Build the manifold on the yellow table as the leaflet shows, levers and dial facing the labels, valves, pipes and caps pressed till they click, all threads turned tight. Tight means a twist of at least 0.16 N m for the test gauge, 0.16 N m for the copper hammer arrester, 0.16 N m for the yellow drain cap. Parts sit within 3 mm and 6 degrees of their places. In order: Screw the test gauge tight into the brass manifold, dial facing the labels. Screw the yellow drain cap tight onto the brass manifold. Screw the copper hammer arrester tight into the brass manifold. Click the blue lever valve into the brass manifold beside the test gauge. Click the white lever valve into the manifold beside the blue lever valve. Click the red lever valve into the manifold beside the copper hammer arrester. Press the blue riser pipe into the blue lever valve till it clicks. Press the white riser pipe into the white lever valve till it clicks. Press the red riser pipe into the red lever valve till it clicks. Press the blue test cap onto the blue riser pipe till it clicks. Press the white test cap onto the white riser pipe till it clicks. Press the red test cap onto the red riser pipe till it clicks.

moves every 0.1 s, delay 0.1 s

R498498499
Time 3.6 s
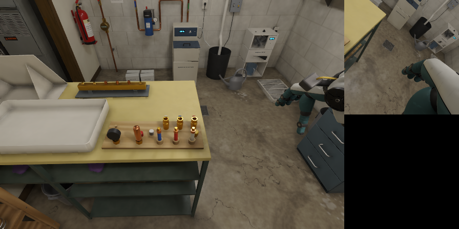C544 R587582343500600500499500600096t515488623i521606624m504606625r487607622l472604602e605594270 E500539

E491501
E467503
R499498500 E433506
E399509
E375512
E366513
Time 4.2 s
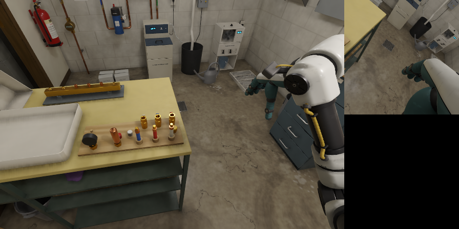C545 R562582358500600500478500598096t515488623i521606624m504606625r487607622l472604602e594594291 E488540

E373512
E397510
E432506
hold
hold
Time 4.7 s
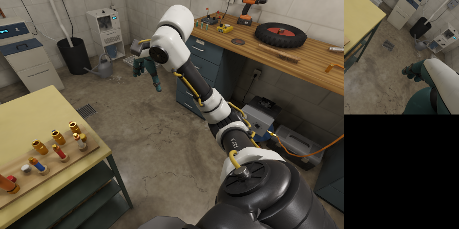C547 R478581371500600500427500568096t515488623i521606624m504606625r487607622l472604602e544593334 E453544

hold
hold
hold
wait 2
B500499501
B500497502
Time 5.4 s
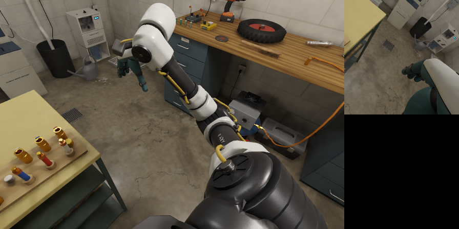C547 R471581370500600500423500564096t515488623i521606624m504606625r487607622l472604602e539593336 E450544

B501494504
B501491506
B501489509
B502486511
B502483513
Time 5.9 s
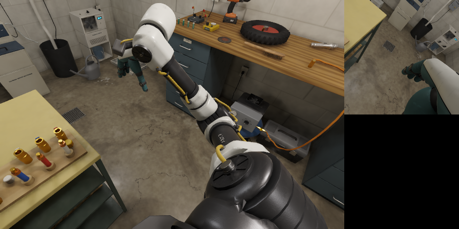C547 R471581370500600500423500564096t515488623i521606624m504606625r487607622l472604602e539593336 E450544

R499498498 B503480514
B503478517
B503476518
B503473521
B504471522
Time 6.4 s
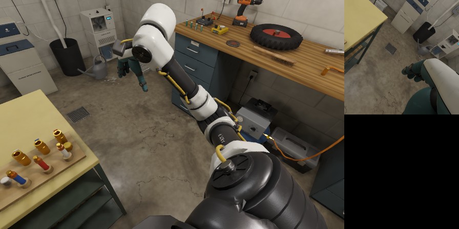C547 R471581370500600500423500564096t515488623i521606624m504606625r487607622l472604602e539593335 E450544

B504468524
B504466525
B505463528
B506461529
B506459531
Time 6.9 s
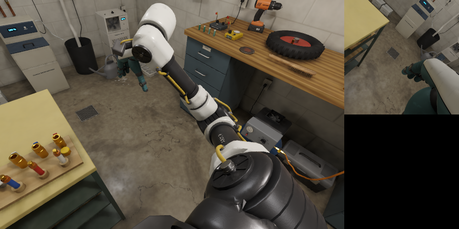C547 R471581370500600500423500564096t515488623i521606624m504606625r487607622l472604602e539593335 E450544

B506457533
B506455534
B507453535
B507451537
B508449539
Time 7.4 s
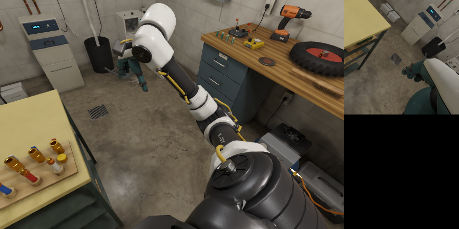C547 R471581370500600500423500564096t515488623i521606624m504606625r487607622l472604602e539593334 E450544

B508448540
B508446541
B508445542
B508443543
B508442543
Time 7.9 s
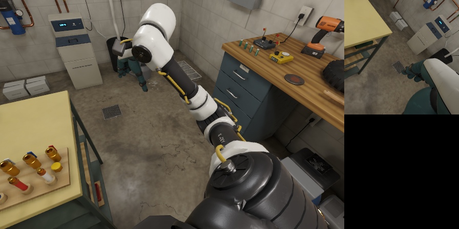C547 R471581370500600500423500564096t515488623i521606624m504606625r487607622l472604602e539593334 E450544

B509441544
B510439546
B510439547
B509439546
B509438547
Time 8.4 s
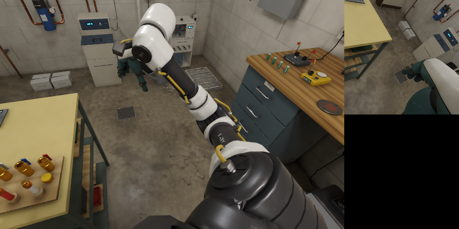C547 R471581370500600500423500564096t515488623i521606624m504606625r487607622l472604602e538593333 E450544

B510436548
B510436549
B510436549
B510436549
B510435549
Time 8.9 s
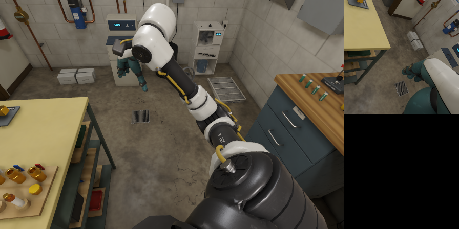C547 R471581370500600500423500564096t515488623i521606624m504606625r487607622l472604602e538593333 E450544

B510435549
B510435549
B510435549
B510435549
B510436549
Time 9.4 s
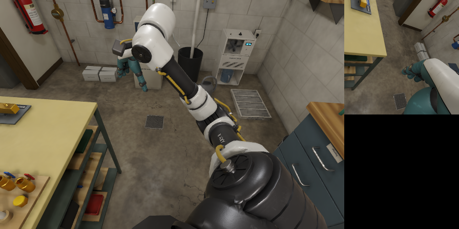C547 R471581370500600500423500564096t515488623i521606624m504606625r487607622l472604602e538593333 E450544

B510437547
B510437548
B510438547
B509439546
B509440545
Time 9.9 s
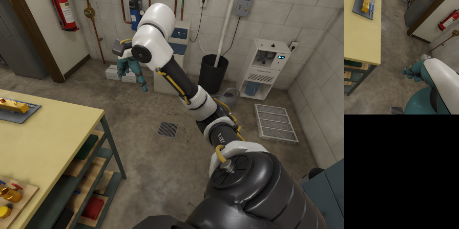C547 R471581370500600500423500564096t515488623i521606624m504606625r487607622l472604602e538593333 E450544

B509441545
B509443544
B509443544
B508445542
B508445541
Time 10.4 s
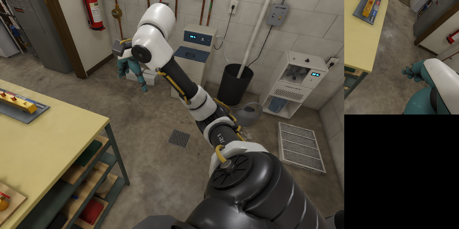C547 R471581370500600500423500564096t515488623i521606624m504606625r487607622l472604602e538593333 E450544

B508447539
B508449538
B507451537
B507452536
B506455534
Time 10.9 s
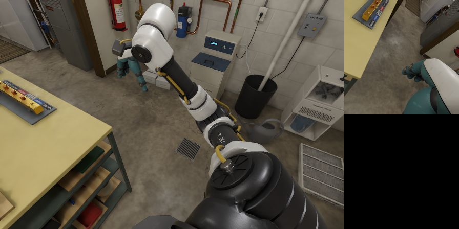C547 R471581370500600500423500564096t515488623i521606624m504606625r487607622l472604602e538593334 E450544

B506456533
B506459532
B506461530
B505463528
B504465526
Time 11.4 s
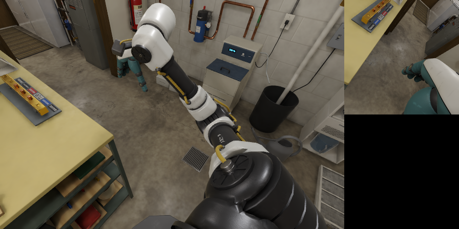C547 R471581370500600500423500564096t515488623i521606624m504606625r487607622l472604602e538593334 E450544

B504468524
B504470523
B504473521
B503475519
B503478517
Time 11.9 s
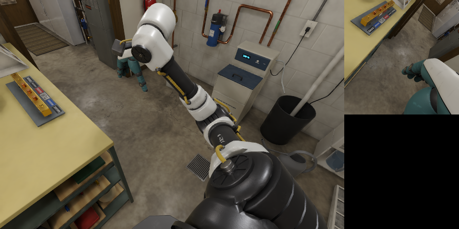C547 R471581370500600500423500564096t515488623i521606624m504606625r487607622l472604602e538593335 E450544

B502480515
B502483513
B502485511
B502488509
B501491507
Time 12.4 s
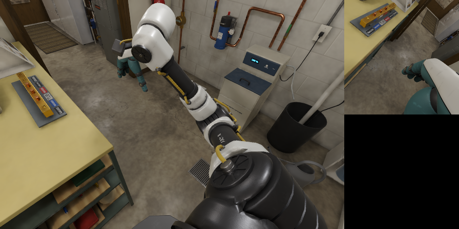C547 R471581370500600500423500564096t515488623i521606624m504606625r487607622l472604602e538593335 E450544

B500494505
B500496503
hold
B500498501
B500496504
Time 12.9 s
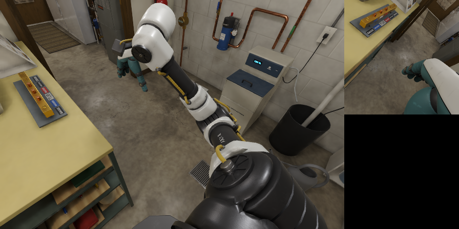C547 R471581370500600500423500564096t515488623i521606624m504606625r487607622l472604602e538593336 E450544

B500493507
B499491510
B499488513
B498486516
B498483518
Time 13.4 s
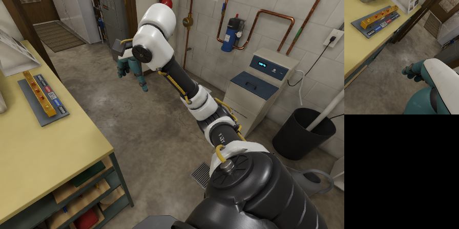C547 R471581370500600500423500564096t515488623i521606624m504606625r487607622l472604602e539593336 E450544

B498481521
B499479523
B498476526
B498474528
B498472531
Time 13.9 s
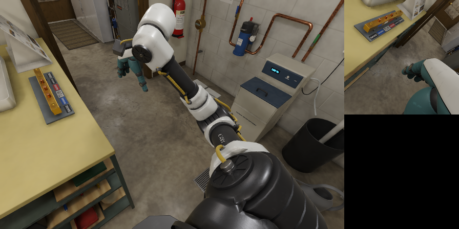C547 R471581370500600500423500564096t515488623i521606624m504606625r487607622l472604602e539593335 E450544

B498470533
B497467536
B497465538
B497463540
B497461542
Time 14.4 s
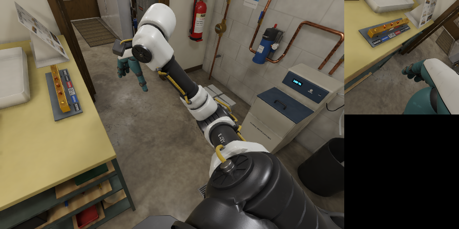C547 R471581370500600500423500564096t515488623i521606624m504606625r487607622l472604602e539593335 E450544

B497459544
B498458546
B498457547
B497455549
B497453551
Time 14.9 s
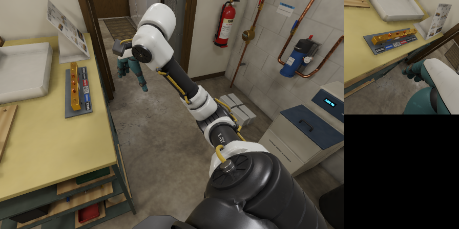C547 R471581370500600500423500564096t515488623i521606624m504606625r487607622l472604602e539593334 E450544

B497451553
B497450554
B497449555
B497448557
B497447558
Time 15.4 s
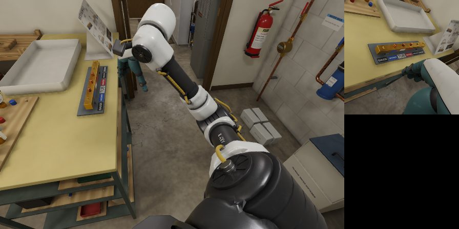C547 R471581370500600500423500564096t515488623i521606624m504606625r487607622l472604602e539593334 E450544

B497446559
B497445560
B497444560
B497443561
B497443562
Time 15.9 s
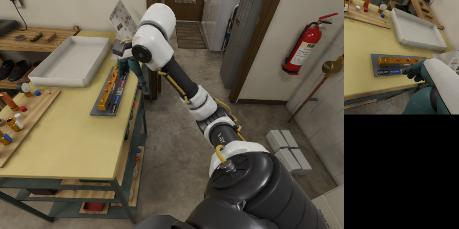C547 R471581370500600500423500564096t515488623i521606624m504606625r487607622l472604602e539593334 E450544

B497444562
B497443562
B497443561
B497442563
B497442563
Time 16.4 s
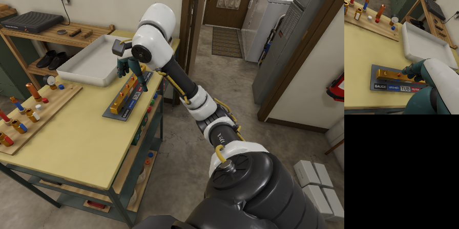C547 R471581370500600500423500564096t515488623i521606624m504606625r487607622l472604602e539593334 E450544

B499441565
B499440565
B496444560
R509498497 B495445559
R503501501 B497446559
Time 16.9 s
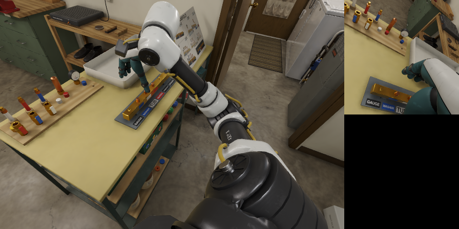C547 R474580366500600500423500564096t515488623i521606624m504606625r487607622l472604602e549589331 E450544

B498447559
R506499499 B498447558
B497448556
R506498500501501500500 B496449555
B496450555
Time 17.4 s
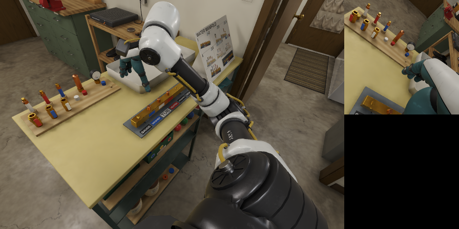C547 R473579368500600501423499564096t515488623i521606624m504606625r487607622l472604602e546588336 E450544

R488505508499500499500 B498451554
R490502503 B498452552
R495498498 B498453551
B497455548
B497457546
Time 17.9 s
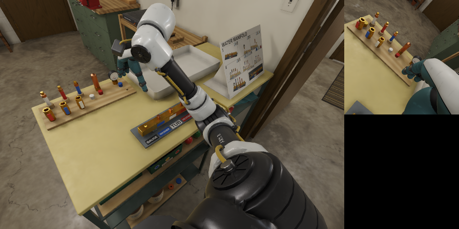C547 R471581370500600500423500564096t515488623i521606624m504606625r487607622l472604602e538594333 E450544

B497459545
B497461544
B497463541
B497464539
B498466536
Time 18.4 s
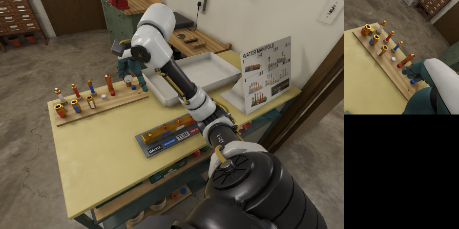C547 R471581370501600500423500564096t515488623i521606624m504606625r487607622l472604602e538594334 E450544

B498469534
B498470532
B498472530
B498475527
B498478525
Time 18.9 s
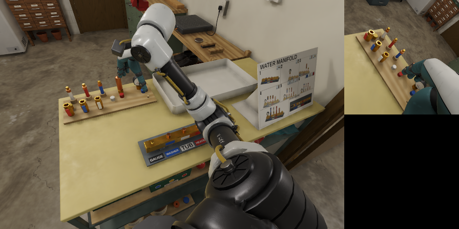C547 R471581370500600500423500564096t515488623i521606624m504606625r487607622l472604602e537594335 E450544

B498480523
B498482519
B498485516
B499487514
B499490512
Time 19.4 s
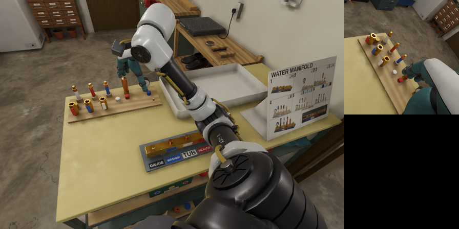C547 R471581370500600500423500564096t515488623i521606624m504606625r487607622l472604602e537594335 E450544

B499492509
B499494506
hold
hold
hold
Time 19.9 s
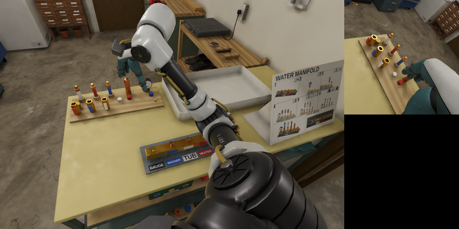C547 R471581370500600500423500564096t515488623i521606624m504606625r487607622l472604602e537594336 E450544

hold
hold
Ri501500500r500492501l500499501
Ri502500500m501500500r500462496l502480507
Ri502500500m502500500r502438471l505448498
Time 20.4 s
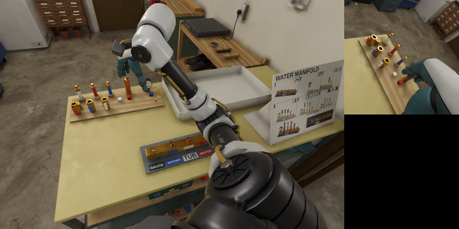C547 R471581370500600500423500564096t515488623i522606624m504606625r487601622l472603603e538594336 E450544

Rm502500500r502448450l507438471
Rr503476452l505461452
Rr501496474l502488463
Rl500501483
Rr500500498
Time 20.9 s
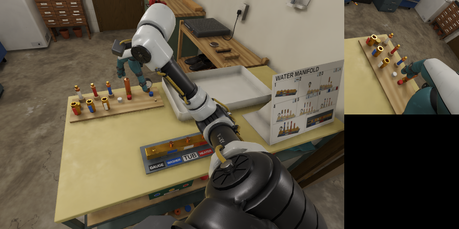C547 R471581370500600500423500564096t515488623i523606624m506606625r490540568l479539563e538594336 E450544

R500499507500502500500t500511501i500485501m500488500r500500499
R500501522501505500500t500512501
R500504538501508501500t500514501i501488500m500488500
R501506547501509501500t500512500i501489500m500488500
R502508551501510500500t500512500i500488500m500488500
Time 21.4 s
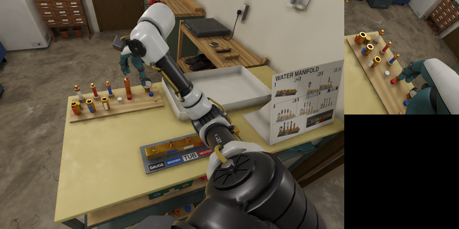C547 R472582381500600500429499570074t515502625i524589625m506593625r490540566l478539560e535594336 E450544

R502509552501511500500t500512500i500488500m500488500
R501511551502511501500t500511500i500489500m500488500
R501512551502511501500t500510500i500495500m500489500
R502515550502511500500t500507500i500496500m500495500
R502518549502511500500t500503500i500498500m500497500
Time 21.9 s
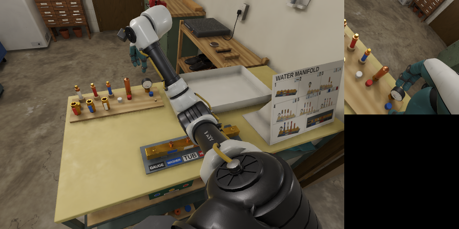C547 R472589408499600501443499582039t515519625i524573626m506573625r490540566l478539560e524592337 E450544

R501524547502512501500t500502499i500497499m500497499l500500499
R501528544502512501500t501516496i499491498m500490497r500500498l501500498
R501534538502511500500t500506499i500497499m500497499r500500499l500500499
R501539532503511500500t500497501i500503501m500503501r500500501
R501541523503510501500r500500501l500500501
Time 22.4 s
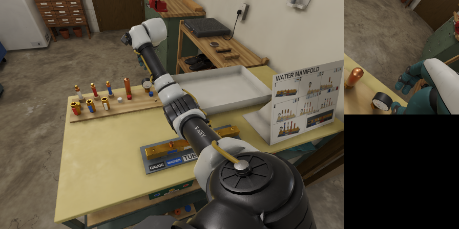C547 R473604430499600502460497591022t516530623i523567624m506567624r490540565l479539559e512587339 E450544

R501539513502509501500i500503501
R501529505501507500500
R500513500
hold
hold
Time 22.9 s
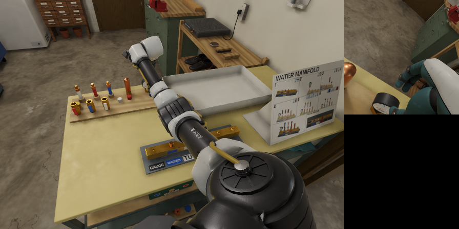C547 R473618436499600504470496595034t515523624i524571626m506572625r490540566l479539560e509588337 E450544

hold
hold
hold
R501497498
R501496497
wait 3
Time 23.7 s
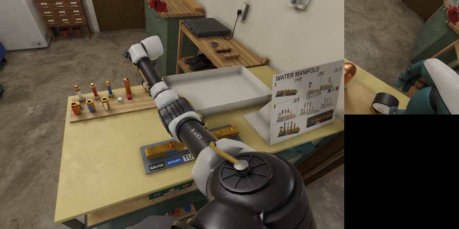C547 R473618436499600505470495595034t515523624i524571626m506572625r490540566l479539560e509589337 E450544

R500510497501500501500
R500522497501499501500
R501529497
R501525498
R500515498
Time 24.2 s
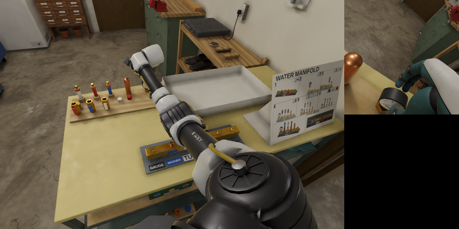C547 R473627435498600505470495595034t515523624i524571626m506572625r490540566l479539560e510592335 E450544

R500504498
hold
Rt500506500i500494500m500495500
hold
Ri500494500m500495500
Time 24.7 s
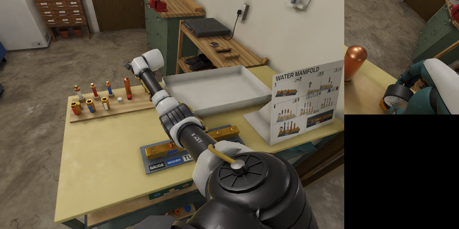C547 R473630435498600505470494595028t515525624i524568626m506569625r490540566l479539560e510593335 E450544

Rt500504500i500494500m500495500
Rt500504500i500494500m500495500
Rt500504500i500498500m500495500
Rt500502499i500497499m500499499
Rt501508497i499495498m500497498r500500498l500500499
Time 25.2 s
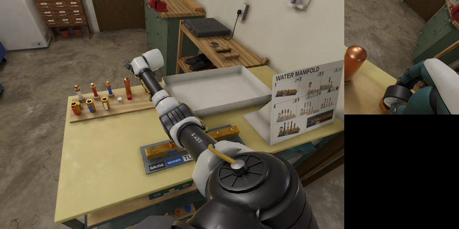C547 R473630435498600505470494595019t515529625i524563626m506564626r490540566l479539560e510593335 E450544

Rt501513496i499492497m500495497r500500497l501500497
Rt501515496m500494498r500500497
R500496498t501514496i499492498r500500497l501501497
R500486498r500500497
R500474497r500500497l501500498
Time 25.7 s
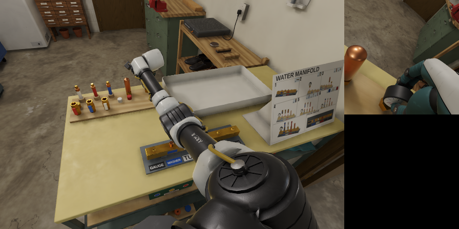C547 R473630435498600505470495595018t515530624i524562626m506563625r490540562l479540556e510593335 E450544

R498462491r500500497l500500498
R495457481500499500500
R491462467r500501497l500500498
R487472456
R485483448499499500500t502513496l500501498
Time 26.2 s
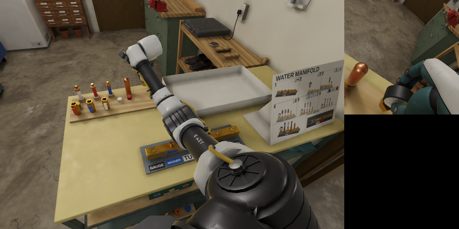C547 R471613426498600506469494595018t515530624i524562626m506563625r490540558l479540553e513594334 E450544

R484489445499498500500
R484494444r499501499
R483498445
R485499451500499500500r500501499l500501499
R488500460
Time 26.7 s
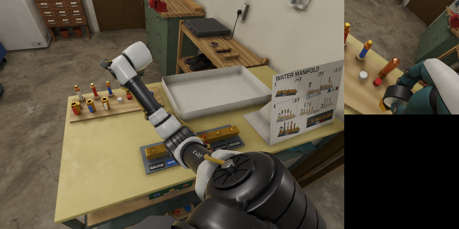C547 R463609400498600506467494594018t515530624i524562626m506563625r490542557l478541551e514607324 E450544

R493500476499499500500
Rr499501500
R500498498
hold
hold
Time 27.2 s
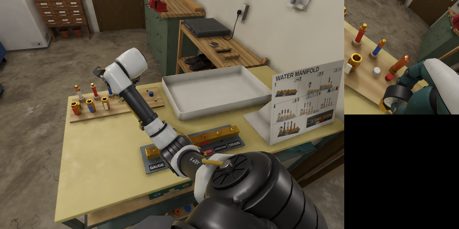C547 R461610392498600505466495594018t515530624i524562626m506563625r490543556l478542551e511612319 E450544

B498502499
B492507496
B484515492
B476524487
B468532483
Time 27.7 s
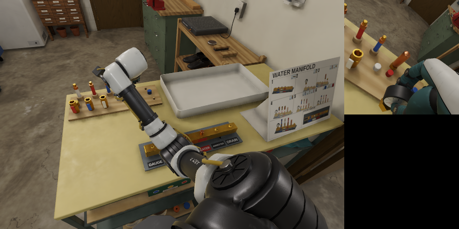C547 R461610391498600504466495594018t515530624i524562626m506563625r489543556l478542551e511612318 E450544

B462538480
B458542478
B457544477
B457544477
B459542478
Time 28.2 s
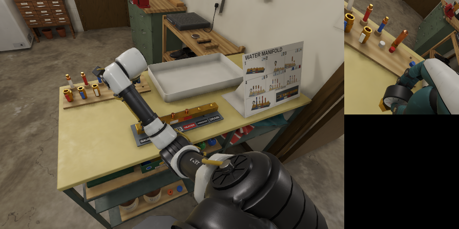C547 R461610392498600505466495594018t515530624i524562626m506563625r489543556l478542551e510612322 E450544

B462539480
B467533482
B473527486
Rt503513496i498492497m499494497 B481518490
B490509495
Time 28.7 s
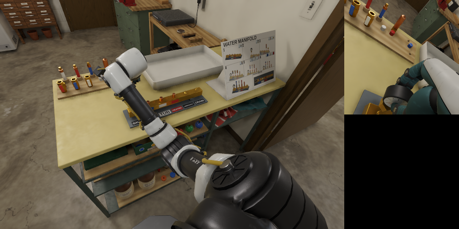C547 R461610393497600505466494594018t515530624i524562626m506563625r489543556l478542551e511612322 E450544

hold
hold
hold
hold
hold
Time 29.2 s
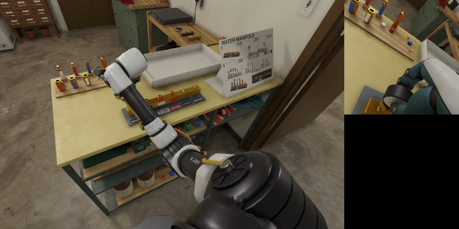C547 R461611392498600504466495594017t516530624i523562625m506562624r489543556l478542551e512612318 E450544

hold
Rt501514497m500495499
hold
hold
hold
